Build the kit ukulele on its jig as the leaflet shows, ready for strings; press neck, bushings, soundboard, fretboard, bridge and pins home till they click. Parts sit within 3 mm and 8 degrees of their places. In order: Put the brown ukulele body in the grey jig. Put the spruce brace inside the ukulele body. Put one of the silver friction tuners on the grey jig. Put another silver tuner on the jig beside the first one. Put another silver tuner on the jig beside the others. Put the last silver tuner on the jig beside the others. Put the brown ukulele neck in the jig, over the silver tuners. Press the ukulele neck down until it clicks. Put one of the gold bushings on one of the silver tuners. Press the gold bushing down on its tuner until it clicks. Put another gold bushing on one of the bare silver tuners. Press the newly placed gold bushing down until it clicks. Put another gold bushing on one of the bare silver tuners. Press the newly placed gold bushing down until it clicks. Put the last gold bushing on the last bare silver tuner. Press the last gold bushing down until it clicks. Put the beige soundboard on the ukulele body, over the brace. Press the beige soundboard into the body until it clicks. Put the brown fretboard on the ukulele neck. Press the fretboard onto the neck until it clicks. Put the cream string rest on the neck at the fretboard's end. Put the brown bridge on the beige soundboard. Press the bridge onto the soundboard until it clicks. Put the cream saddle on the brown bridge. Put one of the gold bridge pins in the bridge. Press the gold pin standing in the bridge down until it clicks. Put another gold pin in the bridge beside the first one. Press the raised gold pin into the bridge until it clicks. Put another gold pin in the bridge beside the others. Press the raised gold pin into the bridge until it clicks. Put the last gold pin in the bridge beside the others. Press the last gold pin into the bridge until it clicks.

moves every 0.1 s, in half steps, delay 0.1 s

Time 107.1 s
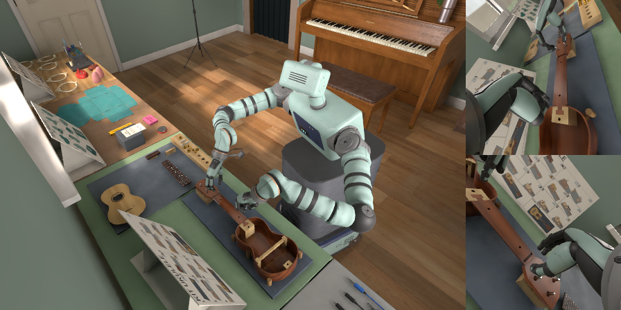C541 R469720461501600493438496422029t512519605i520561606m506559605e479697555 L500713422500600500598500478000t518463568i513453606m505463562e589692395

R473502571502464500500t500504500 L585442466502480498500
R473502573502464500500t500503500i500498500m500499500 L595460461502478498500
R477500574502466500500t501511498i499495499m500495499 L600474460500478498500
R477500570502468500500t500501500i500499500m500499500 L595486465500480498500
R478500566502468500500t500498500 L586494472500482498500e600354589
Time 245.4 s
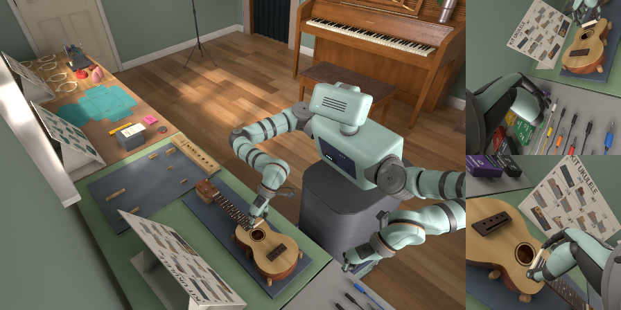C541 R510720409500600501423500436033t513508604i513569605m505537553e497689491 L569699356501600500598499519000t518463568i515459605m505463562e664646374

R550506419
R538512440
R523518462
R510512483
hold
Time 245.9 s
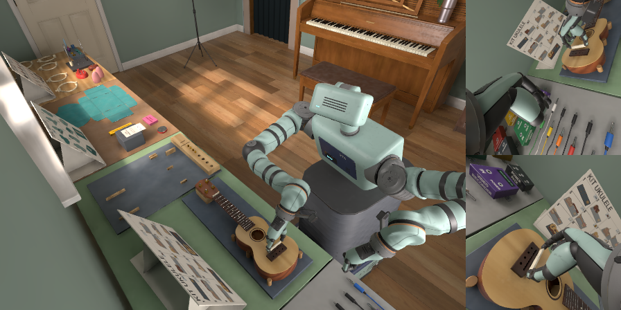C541 R522723390500600501423500436034t513507605i513569605m505538552e510689473 L570699356500600500598500519000t518463568i515459605m505463562e664646374

R500498504
hold
hold
hold
R500496504
R497496506
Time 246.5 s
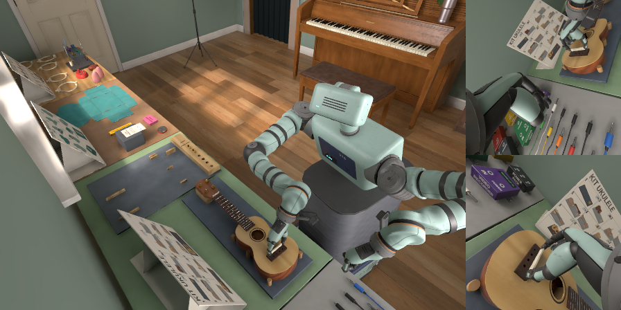C541 R522724389500600500423500436034t513507605i513569605m505538552e510690473 L569699356500600500598500519000t518463568i515459605m505463562e664646374

hold
hold
hold
R502498502498502502500
R502498504495502505500
R500500504495500507500
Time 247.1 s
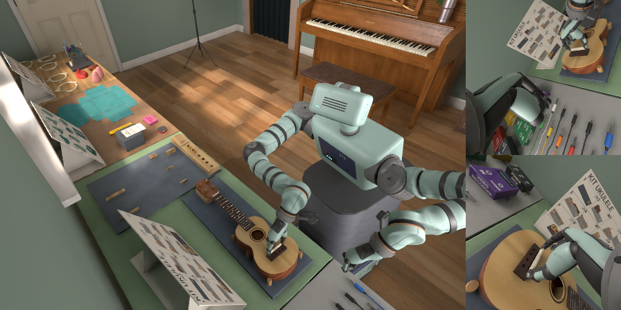C541 R522724389499600499423498436034t513507605i513569605m505538552e510690473 L569699356500600500598500519000t518463568i515459605m505463562e664646374

R500500504495500505500
R502502504498502504500
R502504502
R502502502
R502500504
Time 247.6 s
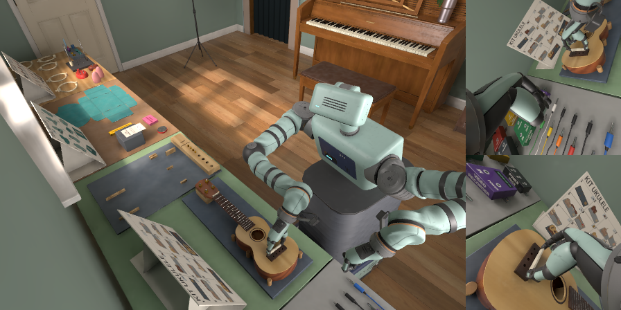C541 R522725389495600496423494437034t513507605i513569605m505538552e510691473 L569699356500600500598500519000t518463568i515459605m505463562e664646374

hold
R502496504
R502496504500500498500
R502496504502500496500
R500498502505500495500
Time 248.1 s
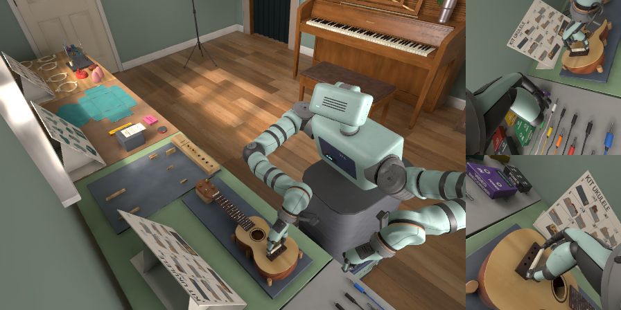C541 R522725390496600497423495437034t513507605i513569605m505538552e510692473 L569699356500600500598500519000t518463568i515459605m505463562e664646374

R500498502505500495500
R500498502502500496500
R500500502
hold
hold
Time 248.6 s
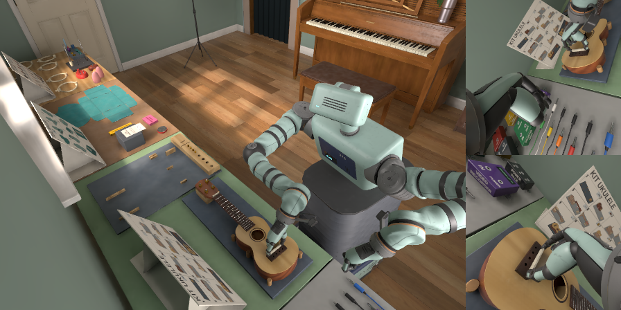C541 R522726389499600500422499437034t513507605i513569605m505538552e510692473 L569699356500600500598500519000t518463568i515459605m505463562e664646374

hold
Rt500506500i500494500
Rt500499500i500499500
Ri500501500
Rt500499500i500502500
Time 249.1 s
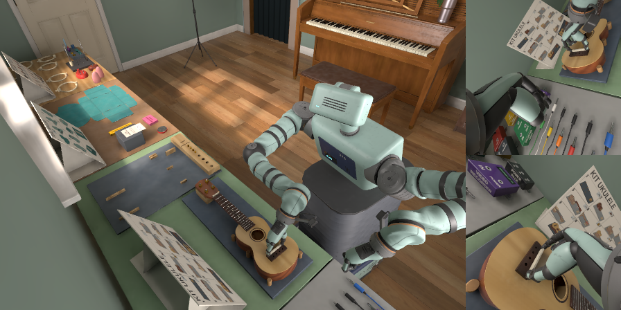C541 R522726389499600500422499437035t513506605i513570606m505538552e510692473 L569699356500600500598500519000t518463568i515459605m505463562e664646374

Rt500498500i500502500
Rt500497500i500503500
Rt500495500i500506500m500499504
Rt500497500m500498506
Rm500499507
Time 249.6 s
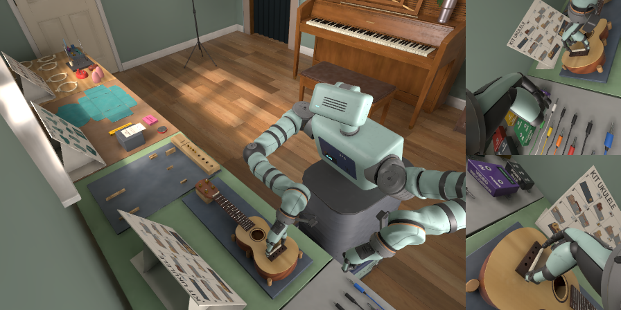C541 R522726389499600500422499437042t513502605i513575606m505537554e510692473 L569699356500600500598500519000t518463568i515459605m505463562e664646374

Rm500500505
R502490502m500500504
R502478502
R502468502m500500502
R500466504
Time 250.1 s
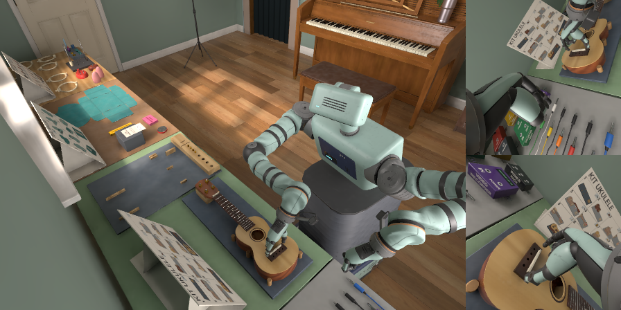C541 R522723389499600500422499437043t513501605i513577606m505536562e510690473 L569699356500600500598500519000t518463568i515459605m505463562e664646374

R500472504
hold
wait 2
Rt500499500i500501500
Rt500497500i502504500m499501510
Rt500493500i505508500m499512530
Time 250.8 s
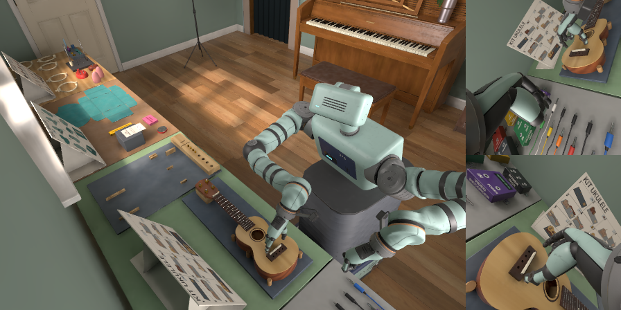C541 R522719389499600500422499437043t513501605i513577606m505536562e510688473 L569699356500600500598500519000t518463568i515459605m505463562e664646374

Rt500491499i505509499m499531539
Rt500492498i506507498m501549531
Rm501538514
Rt500497499m501524502
Rm501511500
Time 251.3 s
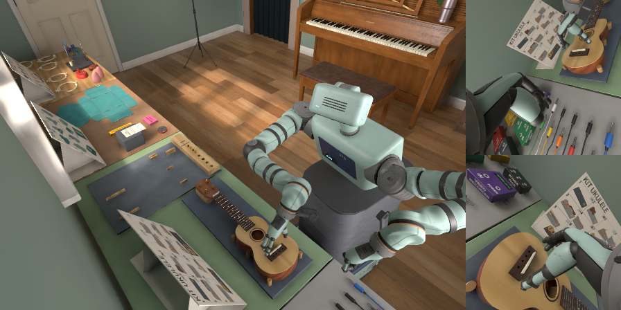C541 R522719389499600500422499437079t513491603i519586605m505578606e510688473 L569699356500600500598500519000t518463568i515459605m505463562e664646374

hold
Rm500503500
hold
R497496512500498500500t500510502i500497500m500495500
R486496533t500516502i500491500m500490500
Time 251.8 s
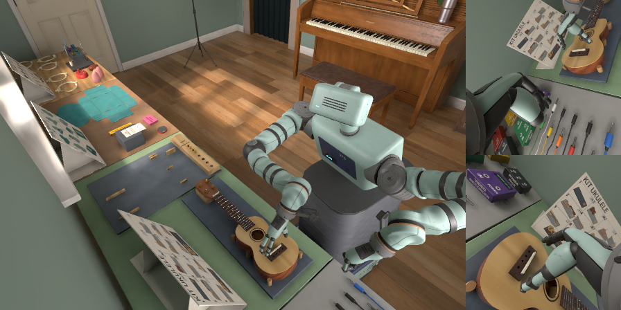C541 R522719390499600500423499437081t513489603i520585606m505589605e510688473 L569699356500600500598500519000t518463568i515459605m505463562e664646374

R473496555500496498500t500516501i500491500m500488500
R461496574500494498500t500511500m500489500
R453496585500492500500t500509500i500494499m500488500
R450496593502492500500t500512500i500491500m500488500
R448496594502494500500t500513500i500490500m500488500
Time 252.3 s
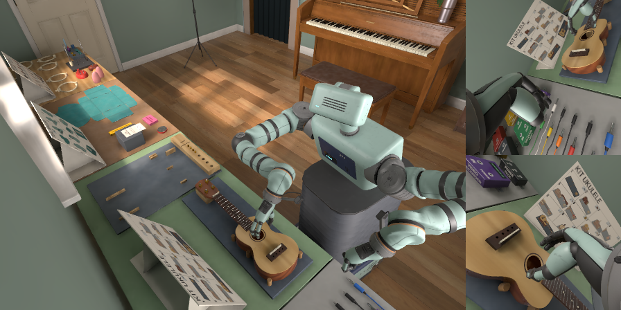C541 R512719407499600499426499432051t513509605i520573606m505572606e499690488 L569699356500600500598500519000t518463568i515459605m505463562e664646374

R448496592502492500500t500511500i500490500m500488500
R450496593502492498500t500509500i500488500m500489500e474520598
R450498595502492498500t500504500i500493500m500494500
R448498594502492500500t500503500i500493500m500496500
R448496594502494500500t500504499i500497499m500497499
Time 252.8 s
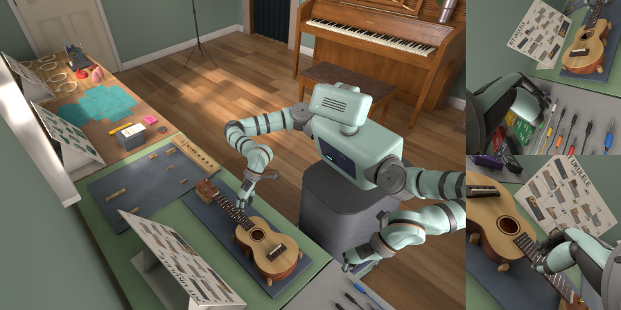C541 R498719432500600499432499427022t513523605i520558606m505557606e490694516 L569699356500600500598500519000t518463568i515459605m505463562e664646374

R450496595502494500500t500501500m500498500
R450496595500492500500
R448498594500492498500t500499500
R448498594502492498500e529500596
R448496592502492500500
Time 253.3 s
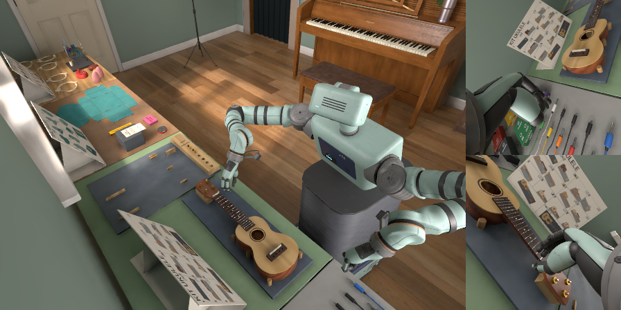C541 R483719458500600499437500422018t513524605i520555605m505554606e493694546 L569699356500600500598500519000t518463568i515459605m505463562e664646374

R451498591500492500500
R450498593500494500500
R450496593502494500500
R450496593502492500500
R450498593502492500500
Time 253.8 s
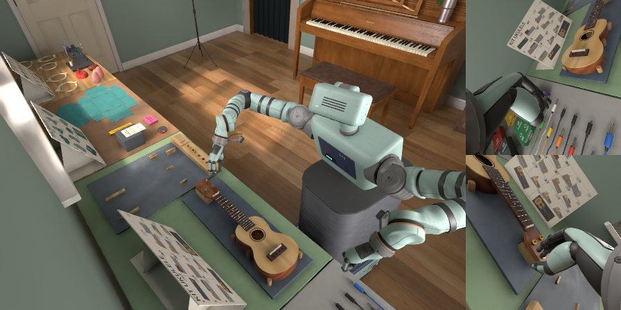C541 R469719483500600500443500418018t513524605i520555605m505554606e504688570 L569699356500600500598500519000t518463568i515459605m505463562e664646374

R450498593502492500500e537474541
R450498593500492500500e533482528
R450498593500492500500
R452496593502492502500
R452500593502494500500
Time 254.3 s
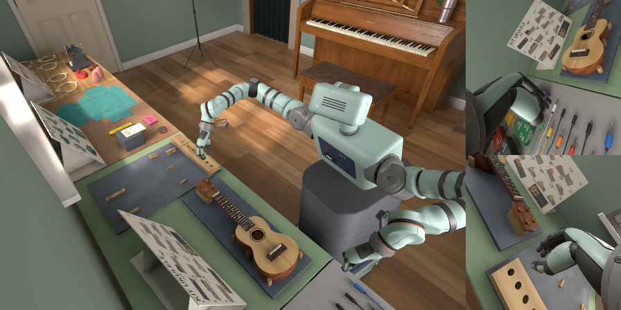C541 R454719508500600499450499414018t513524605i520555605m505554606e515679581 L569699356500600500598500519000t518463568i515459605m505463562e664646374

R452506593502494500500
R457518587502492500500
R462536578502492500500
R470546563
R479542544502496500500
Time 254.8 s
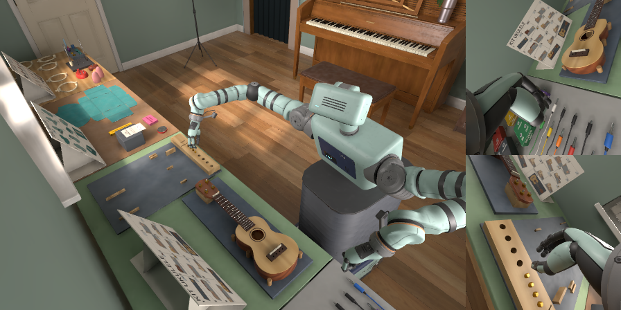C541 R441724532500600499455499410018t513524605i520555605m505554606e516686583 L569699356500600500598500519000t518463568i515459605m505463562e664646374

R489528525
R499514510
hold
R504496498
hold
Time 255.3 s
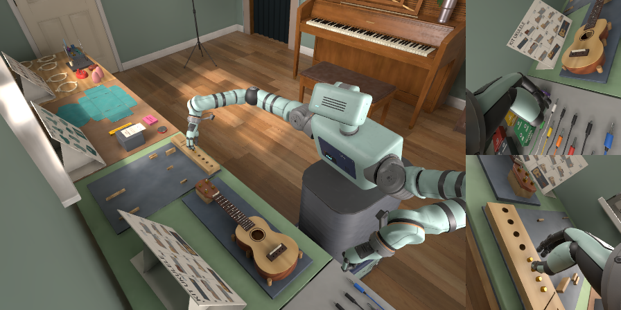C541 R439730537500600500457500410018t513524605i520555605m505554606e515691582 L569699356500600500598500519000t518463568i515459605m505463562e664646374

hold
hold
R506496499
hold
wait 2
R502514498
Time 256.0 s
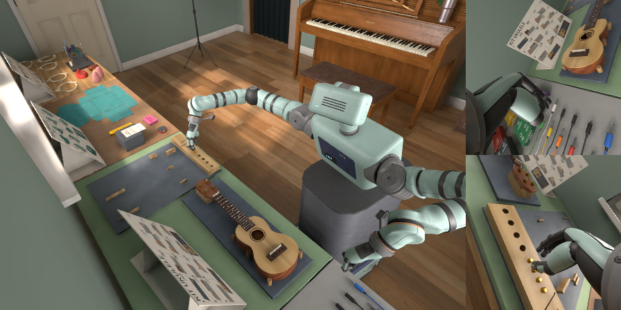C541 R439730536500600500457500410018t513524605i520555605m505554606e515691583 L569699356500600500598500519000t518463568i515459605m505463562e664646374

R502528496
R502530498
R504524500
hold
R504500500
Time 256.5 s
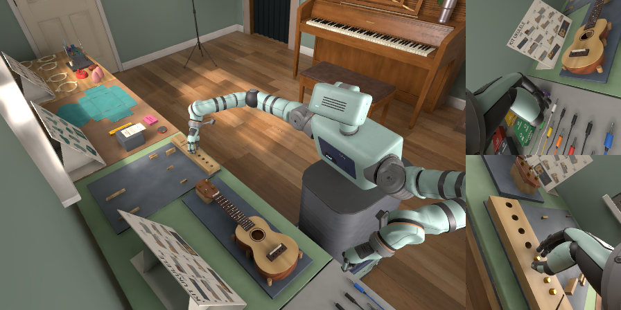C541 R439737536500600500457500410018t513524605i520555605m505554606e515695583 L569699356501600500598499519000t518463568i515459605m505463562e664646374

hold
hold
Rt500503500i500498500m500496500
R502496500t500505500i500496500m500494500
Rt500505500
R502496500t500505500i500496500m500494499
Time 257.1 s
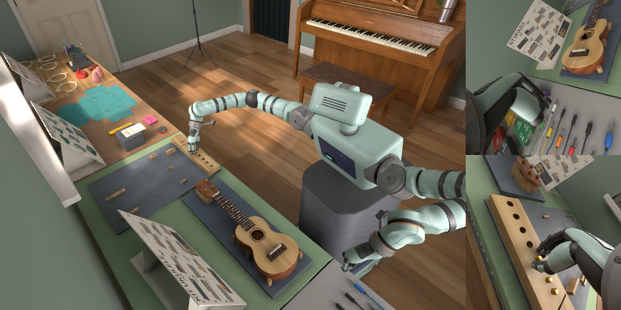C541 R439737536500600500457500410014t513526605i520553605m505551606e515695583 L569699356500600500598500519000t518463568i515459605m505463562e664646374

Rt500505500i500496500m500494499
Rt500505500i500496500m500494500
Rt500500499i500496500m500500499
Rt500499499i500496500m500501499
Ri500495500
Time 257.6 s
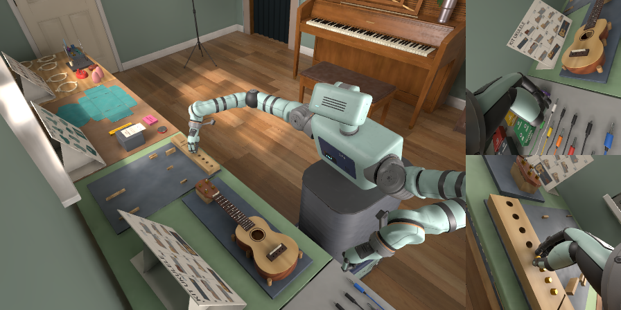C541 R439737536500600500457500410005t513530605i520548605m506547606e515695582 L569699356500600500598500519000t518463568i515459605m505463562e664646374

Ri500495500
Rt500505499i499499499m500498499
Rt500506499m500497499
hold
Rt500504499i500499499
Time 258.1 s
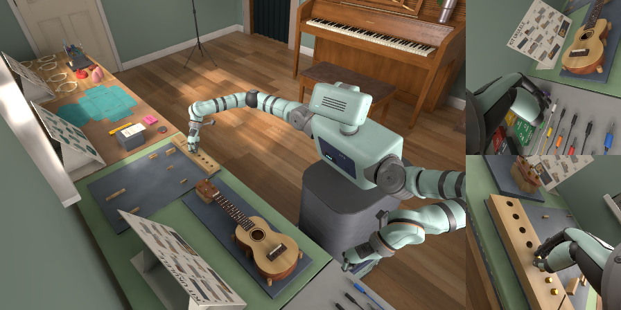C541 R439737536500600500457500410004t513530604i520545605m506547605e515695582 L569699356500600500598500519000t518463568i515459605m505463562e664646374

hold
hold
R502482500
R504466498
R509450491
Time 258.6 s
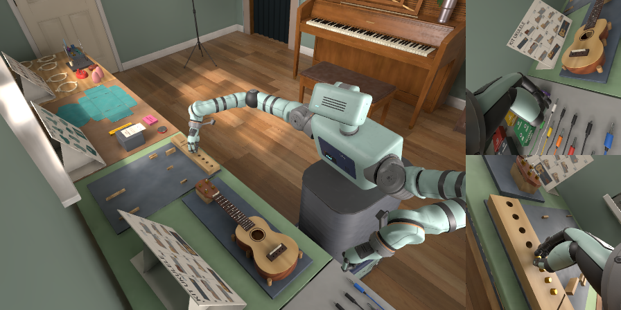C541 R439736536500600500457500410003t513530604i520545605m506547605e515695582 L569699356501600500598499519000t518463568i515459605m505463562e664646374

R517438478500498500500
R529434457500494500500
R542438439500492500500
R550458423500492500500t500505499m499496499
R555478414500490500500
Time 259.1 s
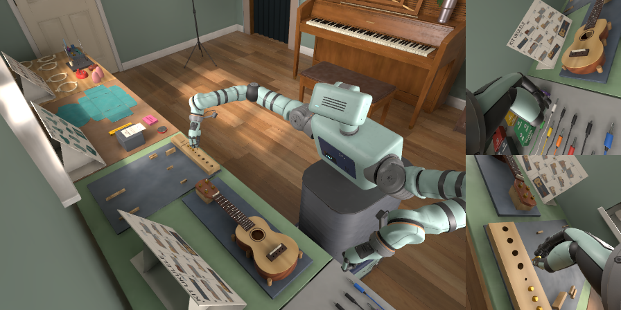C541 R445721526500600500460500408003t513530604i520545605m506547605e516685583 L569699356501600500598499519000t518463568i515459605m505463562e664646374

R559490410498488500500t500506498m499496498
R559496409498490500500i499498500m500496498
R559498409498490498500
R557496408498488498500
R557496410498488500500
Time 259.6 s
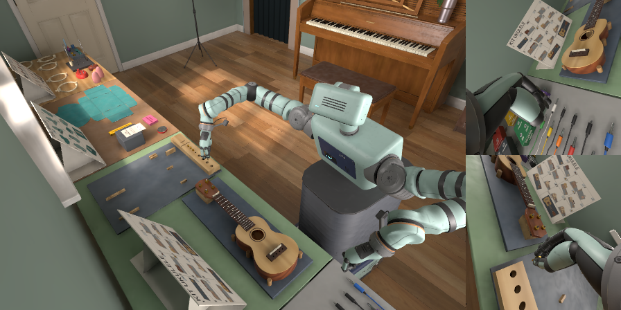C541 R460718502500600501469501405003t513531604i520545605m505547605e512684579 L569699356501600500598499519000t518463568i515459605m505463562e664646374

R557498408498490500500
R557498408498490500500
R557496408498488500500
R557496408498488500500
R557496408498490500500
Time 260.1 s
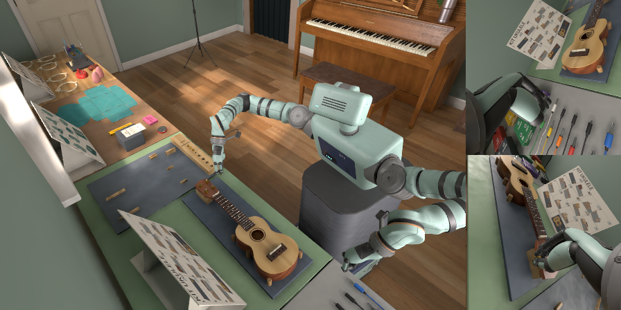C541 R475719477500600501479501402003t513531604i520545605m505547605e502691566 L569699356501600500598499519000t518463568i515459605m505463562e664646374

R559496409498490500500
R559498409498488502500
R557498410498488502500
R557496410498490500500
R557496410498490500500e486518400
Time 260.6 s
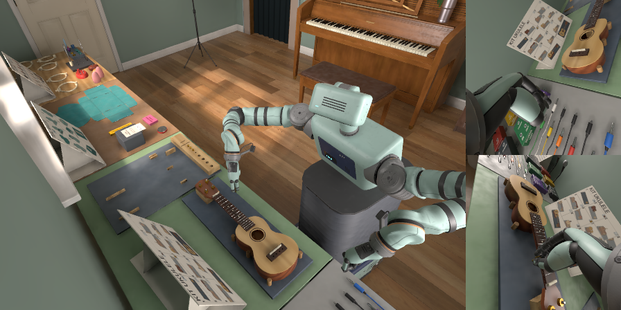C541 R491719451500600501489501401003t513531604i520545605m505547605e492696544 L569699356501600500598499519000t518463568i515459605m505463562e664646374

R557498410498490500500e492518398
R557498410498490500500e498512399
R555498410498490500500
R555496410498488500500
R557496412498488500500
